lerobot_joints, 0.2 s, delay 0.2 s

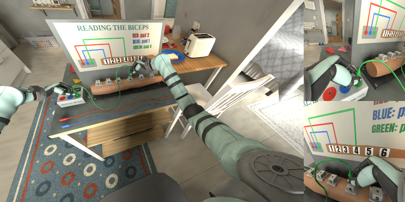R joints 59 26 -5 75 78 -77 56, 695 -120 128, 1 75 -66, 100 -1 0, 1, tips 13 31 104, 13 50 106, 6 38 53. L joints 56 46 -25 70 108 -58 34, 674 189 72, -7 -76 -65, -100 9 0, 1, tips 13 -30 104, 14 -50 106, 5 -38 52. Torso joints 164. Base. Camera 192 -31 492, 57 -28 -77, -35 -93 8
{"right_j1.pos": 59.2, "right_j2.pos": 26.2, "right_j3.pos": -4.9, "right_j4.pos": 75.0, "right_j5.pos": 78.5, "right_j6.pos": -77.1, "right_j7.pos": 56.4, "right_grip.pos": 1, "right_thumb_x.pos": 13.0, "right_thumb_y.pos": 30.7, "right_thumb_z.pos": 104.3, "right_index_x.pos": 13.0, "right_index_y.pos": 49.7, "right_index_z.pos": 106.2, "right_middle_x.pos": 5.5, "right_middle_y.pos": 38.0, "right_middle_z.pos": 52.6, "left_j1.pos": 55.8, "left_j2.pos": 45.7, "left_j3.pos": -25.1, "left_j4.pos": 69.7, "left_j5.pos": 107.8, "left_j6.pos": -58.4, "left_j7.pos": 33.6, "left_grip.pos": 1, "left_thumb_x.pos": 13.1, "left_thumb_y.pos": -30.4, "left_thumb_z.pos": 104.2, "left_index_x.pos": 13.7, "left_index_y.pos": -49.6, "left_index_z.pos": 106.1, "left_middle_x.pos": 5.4, "left_middle_y.pos": -37.8, "left_middle_z.pos": 52.4, "t1.pos": 163.8, "forward.pos": 0.0, "left.pos": 0.0, "turn_left.pos": 0.0}

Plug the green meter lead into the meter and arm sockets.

{"right_j1.pos": 59.3, "right_j2.pos": 26.2, "right_j3.pos": -4.9, "right_j4.pos": 74.9, "right_j5.pos": 78.5, "right_j6.pos": -77.1, "right_j7.pos": 56.3, "right_grip.pos": 0, "right_thumb_x.pos": 15.4, "right_thumb_y.pos": 51.9, "right_thumb_z.pos": 95.2, "right_index_x.pos": 17.9, "right_index_y.pos": 26.1, "right_index_z.pos": 95.4, "right_middle_x.pos": 5.5, "right_middle_y.pos": 37.5, "right_middle_z.pos": 52.8, "left_j1.pos": 55.8, "left_j2.pos": 45.5, "left_j3.pos": -25.2, "left_j4.pos": 69.4, "left_j5.pos": 107.7, "left_j6.pos": -58.3, "left_j7.pos": 33.3, "left_grip.pos": 0, "left_thumb_x.pos": 14.6, "left_thumb_y.pos": -47.4, "left_thumb_z.pos": 97.2, "left_index_x.pos": 16.7, "left_index_y.pos": -31.6, "left_index_z.pos": 99.1, "left_middle_x.pos": 5.4, "left_middle_y.pos": -37.9, "left_middle_z.pos": 52.4, "t1.pos": 163.4, "forward.pos": 0.1, "left.pos": -0.1, "turn_left.pos": 0.0}
